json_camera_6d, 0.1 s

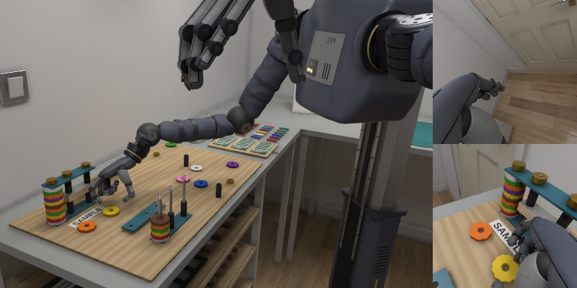R -293 166 1035, 4 99 -13, -99 2 -17, 36, tips 15 12 111, 15 82 112, 6 44 74, -10 40 66, -22 39 60. L 30 -73 377, -4 94 35, 96 -7 29, 96, tips 15 12 123, 21 -106 124, 4 -106 125, -13 -107 122, -28 -104 102. Camera 1423, 4 -94 -35
{"right": {"position": [-0.293, 0.166, 1.035], "rotation": [0.166, -0.137, -0.977, -0.985, 0.021, -0.170], "gripper": 0.036, "thumb": [0.015, 0.012, 0.111], "index": [0.015, 0.082, 0.112], "middle": [0.006, 0.044, 0.074], "ring": [-0.010, 0.040, 0.066], "little": [-0.022, 0.039, 0.060]}, "left": {"position": [0.030, -0.073, 0.377], "rotation": [-0.294, -0.344, 0.892, 0.955, -0.066, 0.289], "gripper": 0.096, "thumb": [0.015, 0.012, 0.123], "index": [0.021, -0.106, 0.124], "middle": [0.004, -0.106, 0.125], "ring": [-0.013, -0.107, 0.122], "little": [-0.028, -0.104, 0.102]}}

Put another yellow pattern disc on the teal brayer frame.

{"right": {"position": [-0.298, 0.174, 1.041], "rotation": [0.134, -0.131, -0.982, -0.991, -0.001, -0.135], "gripper": 0.036, "thumb": [0.015, 0.012, 0.111], "index": [0.015, 0.081, 0.112], "middle": [0.006, 0.043, 0.074], "ring": [-0.010, 0.040, 0.066], "little": [-0.022, 0.039, 0.060]}, "left": {"position": [0.030, -0.073, 0.377], "rotation": [-0.294, -0.344, 0.892, 0.955, -0.066, 0.290], "gripper": 0.096, "thumb": [0.015, 0.012, 0.123], "index": [0.021, -0.106, 0.124], "middle": [0.004, -0.106, 0.125], "ring": [-0.013, -0.107, 0.122], "little": [-0.028, -0.104, 0.102]}}
